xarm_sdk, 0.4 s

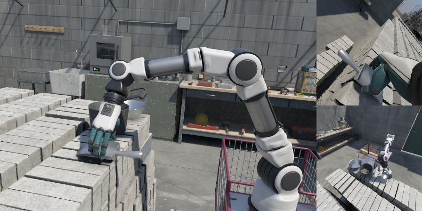R 488 -680 1141, -13 -14 -98, 99 0 -13, 66, tips 16 11 124, 21 92 127, 4 92 125, -12 86 121. Camera 1179 -399 1481, -95 -17 -26, -20 98 7
arm.set_servo_cartesian([487.8, -680.4, 1140.5, -172.5, 7.9, 91.1])
arm.set_gripper_position(587)
arm.move_thumb(15.8, 10.8, 124.4)
arm.move_index(20.7, 92.2, 127.0)
arm.move_middle(3.8, 91.9, 125.5)
arm.move_ring(-12.3, 86.5, 120.8)

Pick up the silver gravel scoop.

arm.set_servo_cartesian([487.9, -681.5, 1140.1, -172.4, 7.7, 91.0])
arm.set_gripper_position(719)
arm.move_thumb(15.5, -2.7, 123.4)
arm.move_index(20.8, 100.3, 126.0)
arm.move_middle(3.8, 101.9, 125.1)
arm.move_ring(-12.2, 97.8, 120.9)
